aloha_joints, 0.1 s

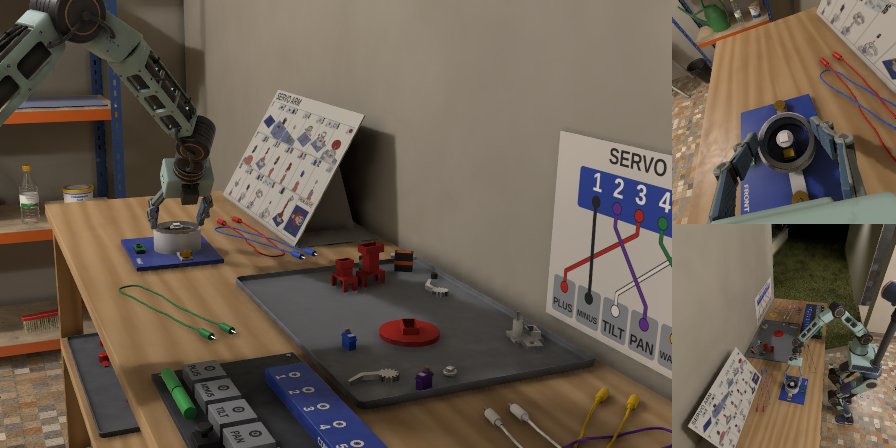R joints -17 41 8 97 61 40 68, 515 398 78, 2 69 -72, 100 -4 -1, 88. Torso joints 287. Base. Camera 95 -1373 540, 39 88 -25, 91 -40 1
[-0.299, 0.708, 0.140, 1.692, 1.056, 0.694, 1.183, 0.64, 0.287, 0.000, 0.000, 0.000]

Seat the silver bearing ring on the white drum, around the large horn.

[-0.296, 0.707, 0.140, 1.693, 1.057, 0.695, 1.180, 0.58, 0.287, 0.000, 0.000, 0.000]
